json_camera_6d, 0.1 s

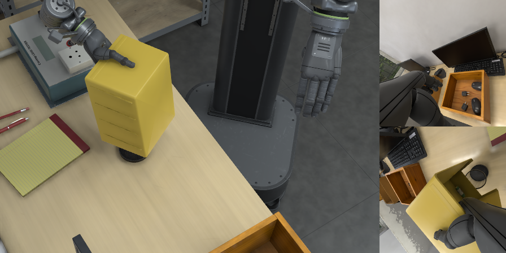R -127 -128 1315, 90 26 -35, 6 71 70, 0, tips 13 34 104, 17 44 106, 4 43 105, -10 41 102, -23 39 91. L 204 -67 1084, -4 56 82, 22 -80 56, 81, tips 13 10 103, 18 -89 104, 3 -89 105, -11 -90 102, -24 -88 86. Camera 1358, 4 -57 -82
{"right": {"position": [-0.127, -0.128, 1.315], "rotation": [-0.435, 0.649, -0.624, 0.064, 0.713, 0.698], "gripper": 0.000, "thumb": [0.013, 0.034, 0.104], "index": [0.017, 0.044, 0.106], "middle": [0.004, 0.043, 0.105], "ring": [-0.010, 0.041, 0.102], "little": [-0.023, 0.039, 0.091]}, "left": {"position": [0.204, -0.067, 1.084], "rotation": [-0.975, -0.201, 0.092, 0.218, -0.801, 0.558], "gripper": 0.081, "thumb": [0.013, 0.010, 0.103], "index": [0.018, -0.089, 0.104], "middle": [0.003, -0.089, 0.105], "ring": [-0.011, -0.090, 0.102], "little": [-0.024, -0.088, 0.086]}}

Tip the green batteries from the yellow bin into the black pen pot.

{"right": {"position": [-0.143, -0.135, 1.320], "rotation": [-0.441, 0.652, -0.616, 0.157, 0.733, 0.662], "gripper": 0.000, "thumb": [0.013, 0.067, 0.084], "index": [0.016, 0.020, 0.092], "middle": [0.004, 0.038, 0.102], "ring": [-0.010, 0.037, 0.100], "little": [-0.022, 0.040, 0.091]}, "left": {"position": [0.204, -0.067, 1.085], "rotation": [-0.975, -0.201, 0.091, 0.217, -0.800, 0.559], "gripper": 0.081, "thumb": [0.013, 0.010, 0.103], "index": [0.018, -0.089, 0.104], "middle": [0.003, -0.089, 0.105], "ring": [-0.011, -0.090, 0.102], "little": [-0.024, -0.088, 0.086]}}
